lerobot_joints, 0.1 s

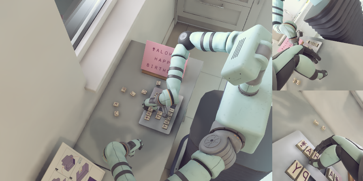R joints 65 25 -88 107 54 -102 133, 397 10 27, 0 0 -100, 100 5 0, 21, tips 13 22 105, 17 56 105, 3 55 105. L joints 60 81 -75 108 143 -69 -68, 365 263 117, 0 0 -100, 34 94 0, 32, tips 13 -17 104, 18 -61 105, 3 -62 105. Torso joints 287. Base. Camera 134 608 1403, 24 -43 -87, -92 -39 -6
{"right_j1.pos": 65.1, "right_j2.pos": 25.1, "right_j3.pos": -88.4, "right_j4.pos": 107.0, "right_j5.pos": 53.6, "right_j6.pos": -101.9, "right_j7.pos": 132.9, "right_grip.pos": 26, "right_thumb_x.pos": 12.8, "right_thumb_y.pos": 22.2, "right_thumb_z.pos": 104.6, "right_index_x.pos": 17.2, "right_index_y.pos": 55.7, "right_index_z.pos": 105.2, "right_middle_x.pos": 3.4, "right_middle_y.pos": 55.2, "right_middle_z.pos": 105.4, "left_j1.pos": 60.2, "left_j2.pos": 80.6, "left_j3.pos": -75.2, "left_j4.pos": 108.4, "left_j5.pos": 142.6, "left_j6.pos": -69.0, "left_j7.pos": -67.5, "left_grip.pos": 39, "left_thumb_x.pos": 12.7, "left_thumb_y.pos": -17.3, "left_thumb_z.pos": 104.5, "left_index_x.pos": 17.7, "left_index_y.pos": -61.5, "left_index_z.pos": 105.3, "left_middle_x.pos": 3.2, "left_middle_y.pos": -61.8, "left_middle_z.pos": 105.1, "t1.pos": 287.4, "forward.pos": 0.0, "left.pos": 0.0, "turn_left.pos": 0.0}

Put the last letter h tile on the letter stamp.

{"right_j1.pos": 65.0, "right_j2.pos": 25.3, "right_j3.pos": -88.5, "right_j4.pos": 107.1, "right_j5.pos": 53.5, "right_j6.pos": -101.8, "right_j7.pos": 132.9, "right_grip.pos": 26, "right_thumb_x.pos": 12.8, "right_thumb_y.pos": 22.2, "right_thumb_z.pos": 104.7, "right_index_x.pos": 17.2, "right_index_y.pos": 56.7, "right_index_z.pos": 105.2, "right_middle_x.pos": 3.4, "right_middle_y.pos": 55.8, "right_middle_z.pos": 105.9, "left_j1.pos": 60.2, "left_j2.pos": 80.6, "left_j3.pos": -75.2, "left_j4.pos": 108.4, "left_j5.pos": 142.6, "left_j6.pos": -69.0, "left_j7.pos": -67.5, "left_grip.pos": 40, "left_thumb_x.pos": 12.9, "left_thumb_y.pos": -17.2, "left_thumb_z.pos": 104.5, "left_index_x.pos": 17.8, "left_index_y.pos": -61.2, "left_index_z.pos": 105.4, "left_middle_x.pos": 3.2, "left_middle_y.pos": -62.3, "left_middle_z.pos": 105.1, "t1.pos": 287.4, "forward.pos": 0.2, "left.pos": 0.1, "turn_left.pos": 0.0}
